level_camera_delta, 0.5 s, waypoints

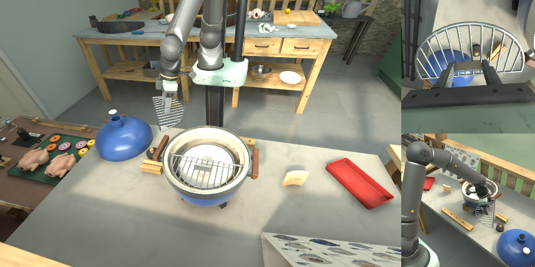R -160 420 627, -24 97 -8, 31 0 -95, 54. Base. Camera 644, -3 68 73, 100 4 0

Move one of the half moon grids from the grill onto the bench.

R493637508500505500490
